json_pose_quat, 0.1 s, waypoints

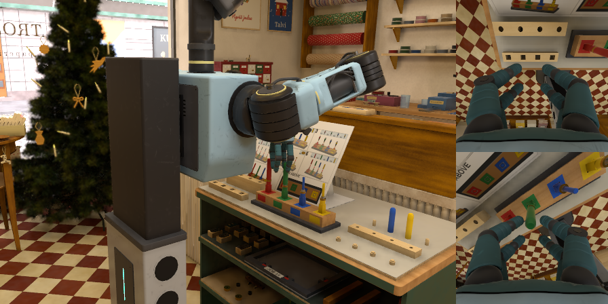R 382 49 158, 0 0 -100, -52 -85 0, 24, tips 18 -20 131, 19 20 131, -19 20 131, -19 -20 131. L 371 282 194, 0 -1 -100, 0 -100 1, 30, tips 18 23 131, 19 -23 131, -19 -23 131, -19 23 131. Base. Camera -482 -801 481, 59 77 -23, 79 -61 1
{"right": {"position": [0.382, 0.049, 0.158], "rotation": [0.001, 0.963, -0.270, 0.000], "gripper": 0.024, "thumb": [0.018, -0.020, 0.131], "index": [0.019, 0.020, 0.131], "middle": [-0.019, 0.020, 0.131], "ring": [-0.019, -0.020, 0.131]}, "left": {"position": [0.371, 0.282, 0.194], "rotation": [0.004, 1.000, 0.002, 0.000], "gripper": 0.030, "thumb": [0.018, 0.023, 0.131], "index": [0.019, -0.023, 0.131], "middle": [-0.019, -0.023, 0.131], "ring": [-0.019, 0.023, 0.131]}, "base": [0.000, 0.000, 0.000]}

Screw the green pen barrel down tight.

{"right": {"position": [0.380, 0.038, 0.158], "rotation": [0.002, 0.999, 0.050, 0.000], "gripper": 0.023, "index": [0.019, 0.019, 0.131], "middle": [-0.019, 0.019, 0.131]}, "left": {"position": [0.371, 0.281, 0.195], "rotation": [0.000, 1.000, 0.000, 0.000], "gripper": 0.031, "thumb": [0.018, 0.025, 0.131], "middle": [-0.019, -0.022, 0.131]}, "base": [0.000, 0.000, -0.001]}
